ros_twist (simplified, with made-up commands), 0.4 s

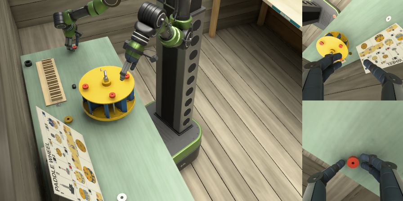R 273 -499 18, 0 -1 -100, 90 44 0, 36, tips 0 -27 145, 12 27 146, -12 27 146. L 446 299 430, 17 -29 -94, 87 50 0, 51, tips 0 35 145, 12 -34 146, -12 -33 147. Base. Camera 978 1082 1230, -45 -54 -71, -77 64 -1

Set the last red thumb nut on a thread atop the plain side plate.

right_twist: {linear: {x: 0.000, y: 0.000, z: 0.000}, angular: {x: 0.00, y: 0.00, z: 0.00}}
right_gripper: {position: 0.014}
right_thumb: {thumb_x: 0.000, thumb_y: 0.027, thumb_z: 0.003}
right_index: {index_x: 0.000, index_y: -0.031, index_z: 0.000}
right_middle: {middle_x: 0.000, middle_y: -0.029, middle_z: 0.002}
left_twist: {linear: {x: 0.000, y: 0.000, z: 0.000}, angular: {x: 0.00, y: 0.00, z: 0.00}}
left_gripper: {position: 0.052}
left_thumb: {thumb_x: 0.000, thumb_y: 0.000, thumb_z: 0.000}
left_index: {index_x: 0.000, index_y: 0.000, index_z: 0.000}
left_middle: {middle_x: 0.000, middle_y: 0.000, middle_z: 0.000}
cmd_vel: {linear: {x: 0.000, y: 0.000}, angular: {z: 0.000}}
